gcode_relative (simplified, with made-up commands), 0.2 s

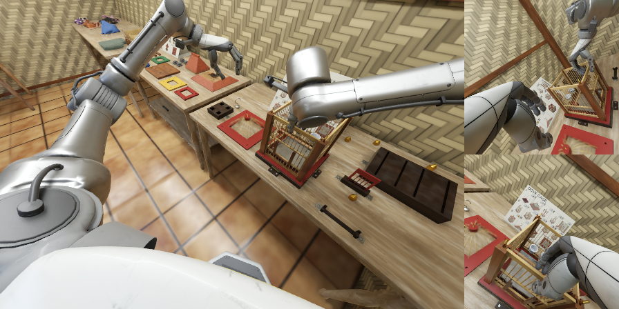R 584 -48 247, 0 2 -100, 89 -46 -1, 22, tips 15 31 135, 25 70 136, 6 70 136, -11 70 131. L 726 229 327, 12 -32 -94, -33 88 -34, 44, tips 14 -20 134, 25 -81 136, 6 -81 135, -11 -82 131. Base. Camera 130 25 588, 61 20 -77, 31 -95 0

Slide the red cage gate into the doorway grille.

T1 G91 G1 X-0.3 Y0.2 Z5.0 A0.0 B0.0 C0.0 S23.2
T2 G91 G1 X0.0 Y0.0 Z0.0 A0.0 B0.0 C0.0 S44.6
